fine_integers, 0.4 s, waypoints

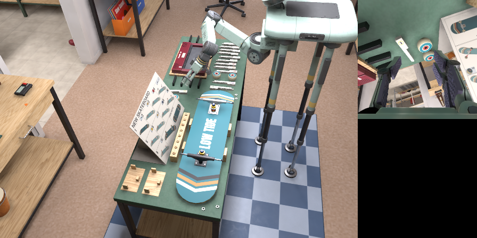R 612 272 137, 50 14 -85, 20 94 27, 64. Base. Camera 243 1694 1346, 21 -66 -72, -97 -23 -7
61162,27163,13687,3536,26003,2887,6434,0,0,0

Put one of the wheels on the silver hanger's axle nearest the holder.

69449,30462,9756,-924,23520,1828,6434,0,0,0
